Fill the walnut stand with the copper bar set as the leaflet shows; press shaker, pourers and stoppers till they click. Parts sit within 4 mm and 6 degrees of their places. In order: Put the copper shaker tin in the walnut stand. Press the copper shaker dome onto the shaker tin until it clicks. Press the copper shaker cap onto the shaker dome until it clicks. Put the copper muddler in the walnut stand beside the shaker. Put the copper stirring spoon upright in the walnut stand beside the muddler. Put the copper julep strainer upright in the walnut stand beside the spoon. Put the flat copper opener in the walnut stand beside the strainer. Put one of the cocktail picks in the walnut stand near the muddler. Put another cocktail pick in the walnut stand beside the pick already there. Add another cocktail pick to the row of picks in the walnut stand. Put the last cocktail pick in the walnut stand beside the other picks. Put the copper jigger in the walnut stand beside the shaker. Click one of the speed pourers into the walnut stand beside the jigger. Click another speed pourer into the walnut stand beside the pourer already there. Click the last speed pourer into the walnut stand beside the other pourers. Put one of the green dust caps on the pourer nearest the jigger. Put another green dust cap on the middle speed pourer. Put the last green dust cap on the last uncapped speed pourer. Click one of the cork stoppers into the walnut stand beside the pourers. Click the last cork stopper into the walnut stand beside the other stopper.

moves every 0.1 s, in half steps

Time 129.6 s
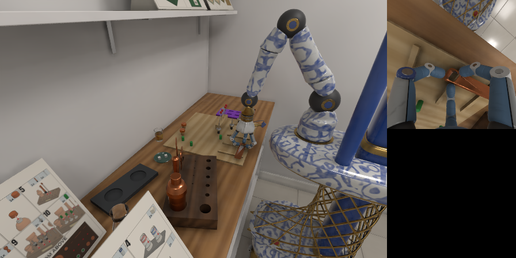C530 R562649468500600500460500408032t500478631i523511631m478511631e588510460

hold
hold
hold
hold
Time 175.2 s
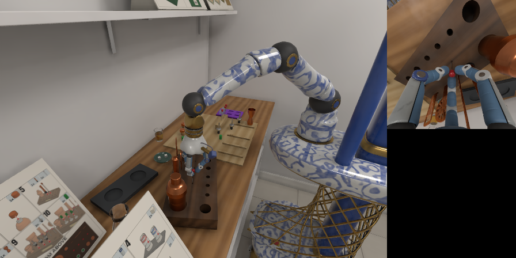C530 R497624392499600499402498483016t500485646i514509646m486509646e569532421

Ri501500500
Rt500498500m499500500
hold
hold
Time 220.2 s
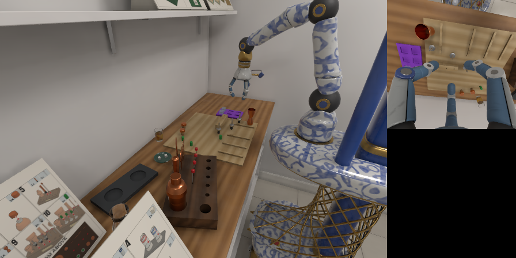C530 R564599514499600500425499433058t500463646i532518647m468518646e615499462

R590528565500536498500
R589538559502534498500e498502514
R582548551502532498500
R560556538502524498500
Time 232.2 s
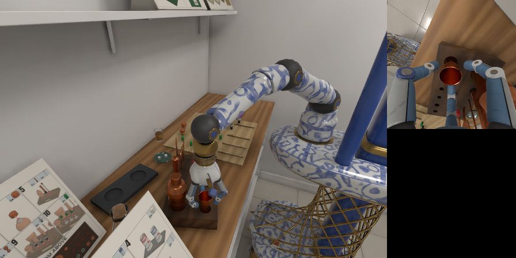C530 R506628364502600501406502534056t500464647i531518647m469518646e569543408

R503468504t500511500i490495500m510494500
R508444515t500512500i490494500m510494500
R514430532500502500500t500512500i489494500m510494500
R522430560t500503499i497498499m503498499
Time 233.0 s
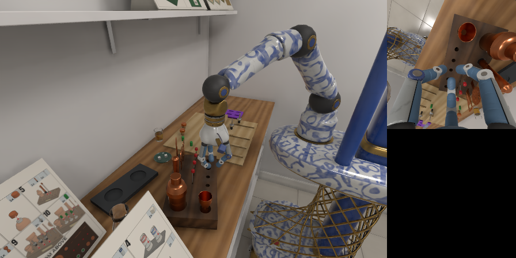C530 R515608386501600501407500537022t500481646i516509646m484509646e582518423

R539474606502504498500t500499500i501500500m499501500
R539478606502504498500t500502499i497499499m503499499
R539482606500506498500t500498501i502502502m498501502
R541484607500506498500t500501500i499500500m501500500
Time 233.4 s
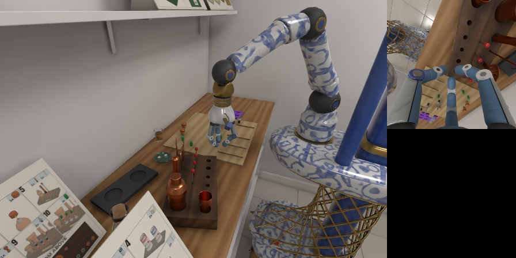C530 R523603407501600500408501540018t500482645i514508645m485509645e592508434

R541486607502504500500t500504499i495497498m504497498
R541488607502504500500t500499501i502501501m499500501
R541490607502506498500t500498501
R539492608502506498500i504502502m497502502
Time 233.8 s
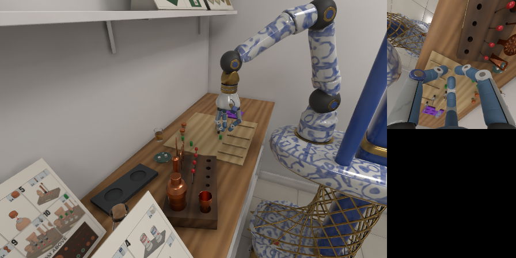C530 R531600430501600500410501544018t500482646i515509646m485508646e603501443

R539494608502504500500
R539496610502504500500
R541498607500504498500
R539500608500506498500
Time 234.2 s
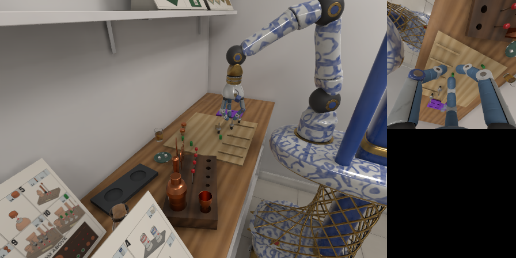C530 R539599452501600500411501546021t500481646i516509647m484509646e611499448

R539502610502506500500
R541504607502504500500
R541506607502504500500
R541508607502506500500
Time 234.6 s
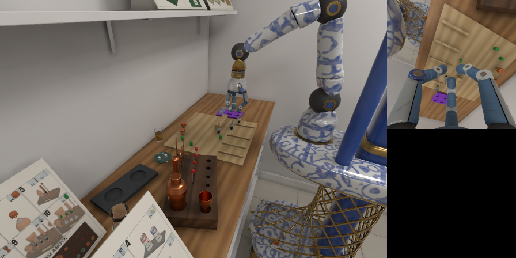C530 R548600475500600500413501549021t500481646i516509647m484509646e615498452

R539512608502506500500
R539516606502504500500
R539518606502504500500
R540522604502504500500
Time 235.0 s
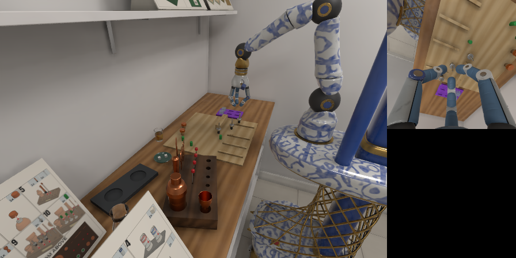C530 R556603497500600500415500552021t500481646i516509647m484509646e613498457

R538526604502506500500
R538534602e460518536
R536542598502504500500
R533554592502504500500
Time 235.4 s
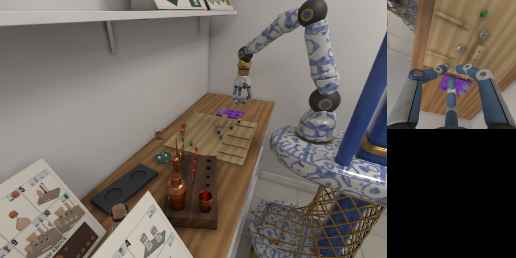C530 R564610518500600499417501555021t500481646i516509647m484509646e606502465

R529564583502504500500
R522570558
R511568533502502502500
R504552512
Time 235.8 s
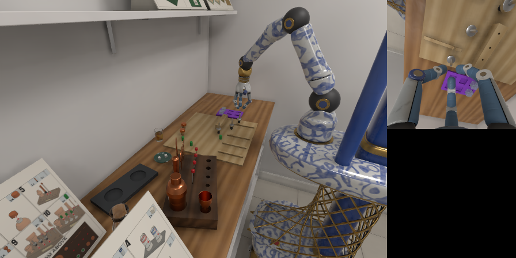C530 R569624531500600499418500557021t500481646i516509647m484509646e598509476

R503534504
R500516500
hold
hold
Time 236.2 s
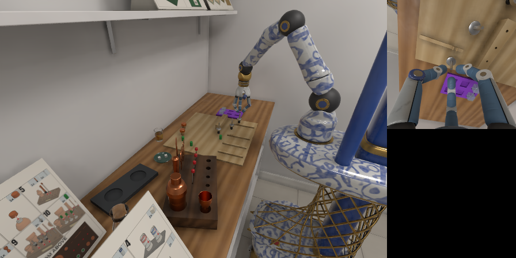C530 R569629532500600500418500557021t500481646i516509647m484509646e596510478

R500498498
hold
hold
hold
R500508500
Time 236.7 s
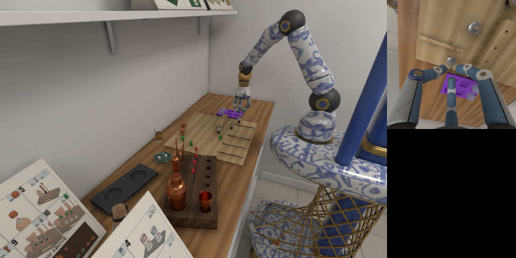C530 R569629532500600500418500557021t500481646i516509647m484509646e596510478

R500516500
R500526500
R500530500
R500532500
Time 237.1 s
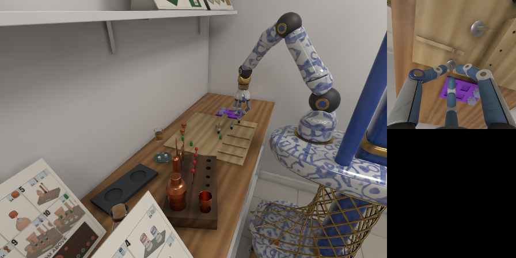C530 R569634531500600500418500557021t500481646i516509647m484509646e594512480

R500530502
R502528500
R500522500
hold
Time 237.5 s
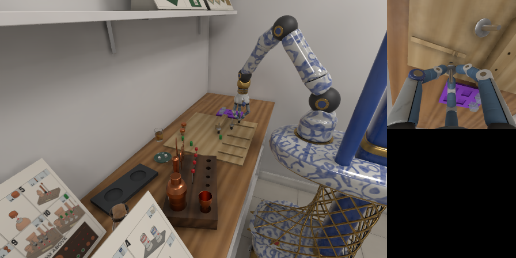C530 R569640532500600500418500557021t500481646i516509647m484509646e592515483

hold
hold
Rt500502500i498499500m502499500
R500500500t500505500i496498500m504498500
Ri496497500
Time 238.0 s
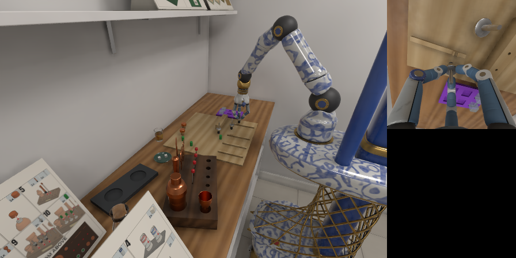C530 R569640532500600500418500557018t500483646i515509647m485509647e592515483

Rt500505500i496497500m504497500
Rt500505500i496497500m504497500
Rt500505500i495498500m504497500
Rt500505500i495498500m505498500
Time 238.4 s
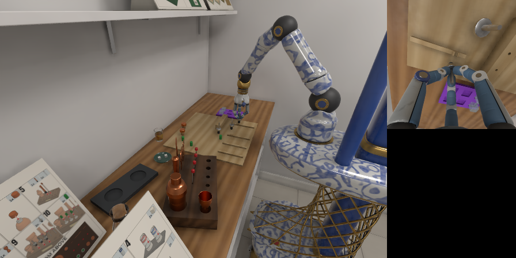C530 R569640532500600500418500557006t500489647i510505647m490506647e592515483

Rt500499500i497499500m501500500
Rt500503498i495497497m506497497
Rt500508496i490494493m511494493
Rt500512494i486492491m514492491
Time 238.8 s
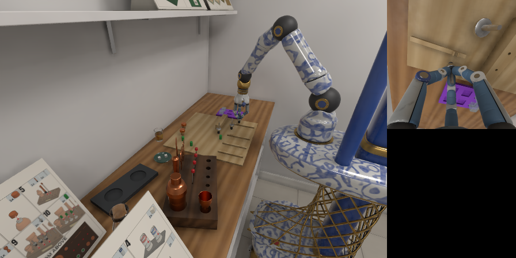C530 R569640532500600500418500557004t500490646i508505647m491505647e592515483

Rt500507496i491495494m510495494
hold
Rm509494494
hold
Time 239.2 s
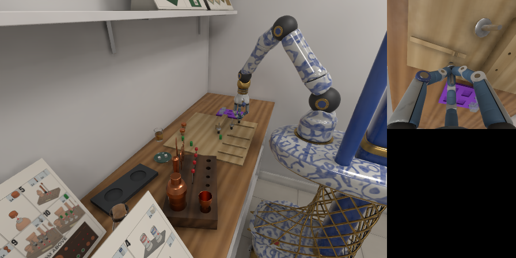C530 R569640532500600500418500557003t500491646i508504646m491505646e592515483

R500498500
R500484498
R499468494500498500500
R493446475500492500500
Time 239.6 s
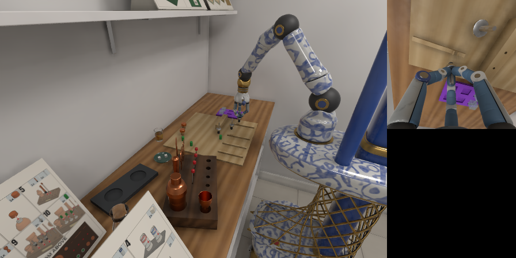C530 R569638531500600500418500557003t500490646i508504646m491505646e593513482

R481430452500484500500
R472432427500476500500
R466444412500470500500t500508496i490494494m511494493
R461454402500466500500t500510495i488493493m513493492
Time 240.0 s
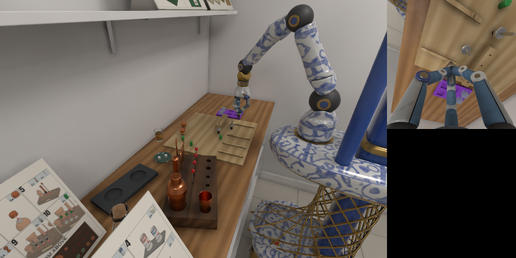C530 R563623518499600501410499543003t500490646i508504646m491505646e601505469

R460460398500464500500i488493492
R460466396500464500500
R460470396500464500500
R457474395500464500500m513492492
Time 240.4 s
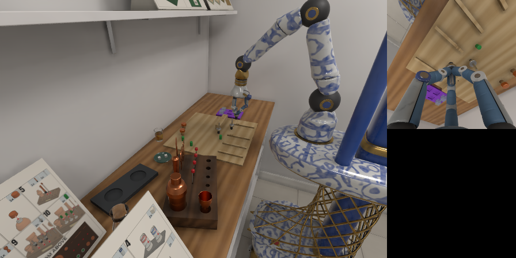C530 R555616496498600502402498518003t500491646i508504646m491505646e607500459

R459478395498464500500
R459480395498464500500
R459482395498464500500
R457484393498464502500
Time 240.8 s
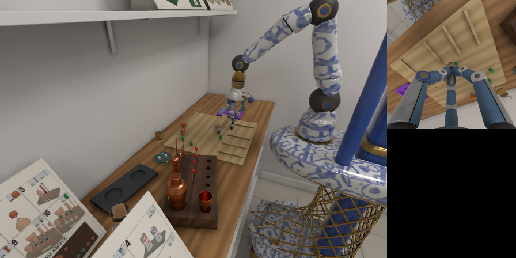C530 R547611474498600501400498492003t500491646i508504646m491505646e610499453

R457486393498464502500
R457486393498464502500
R459488395498464500500
R459492393498462500500
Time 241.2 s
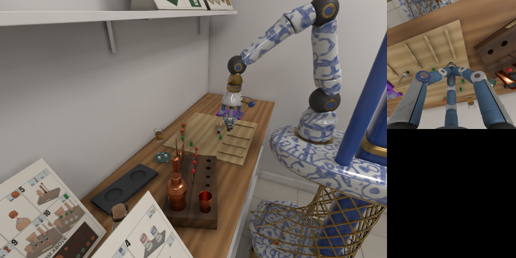C530 R538609451497600501406497466003t500491646i508504646m491505646e607500449

R457494393498462502500
R457496393498464502500
R459498395498464502500e463516469
R459500393498464502500
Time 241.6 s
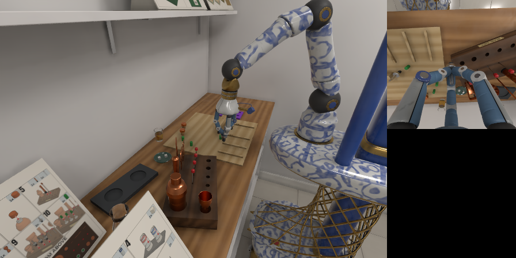C530 R529608429496600499419497442003t500491646i508504646m491505646e600503444

R459502393498464502500
R457506395498464502500
R457510395498462502500
R459514395498462502500
